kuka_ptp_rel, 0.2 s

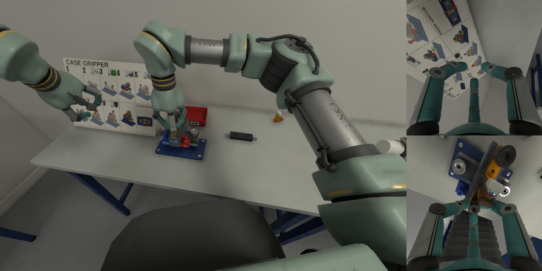R joints 103 8 -88 88 -115 115 -25, 473 35 158, 0 0 -100, -38 -92 0, 20, tips 0 -18 145, 15 9 145, -16 8 146. L joints 110 56 -89 116 -138 106 -159, 546 295 219, 55 7 -83, -84 11 -54, 32, tips 0 24 147, 21 -12 147, -21 -12 147. Torso joints 309. Base. Camera 106 -10 494, 68 -10 -72, -15 -99 0

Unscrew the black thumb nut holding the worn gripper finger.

R: PTP_REL {A1 -0.06, A2 -0.15, A3 0.11, A4 -0.20, A5 -0.17, A6 0.30, A7 1.43}
R: GRIP(5.6)
R: SET_index({index_x 1.6, index_y 1.4, index_z 1.5})
R: SET_middle({middle_x -3.0, middle_y 1.0, middle_z 1.5})
L: GRIP(31.9)
